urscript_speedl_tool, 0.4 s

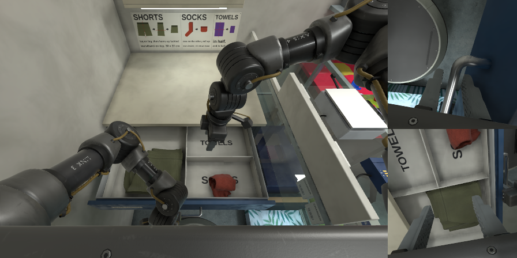R 53 486 300, -14 99 0, 1 0 -100, 56. L -94 783 100, 0 99 14, 0 -14 99, 27. Base. Head 0 54. Camera 827, 0 81 58, 100 0 0

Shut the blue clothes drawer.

speedl(in_tool([0.000, 0.000, 0.000, 0.00, 0.00, 0.00]), a=5) # right
rq_move(125) # right
speedl(in_tool([0.000, 0.000, 0.000, 0.00, 0.00, 0.00]), a=5) # left
rq_move(254) # left
set_base([0.000, 0.000, 0.000])
set_head([0.00, 0.00])
